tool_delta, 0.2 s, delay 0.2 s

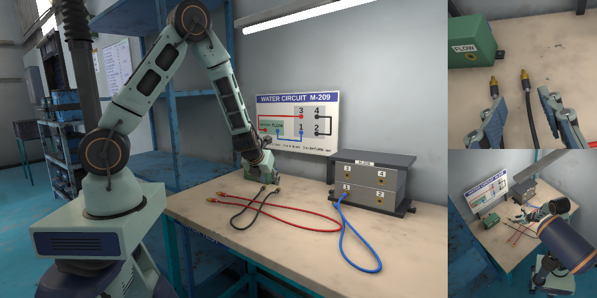R 154 343 937, 35 70 62, 87 0 -49, 46. Camera 426, -1 22 98, 100 6 0

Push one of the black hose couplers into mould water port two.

R505503530499501500488
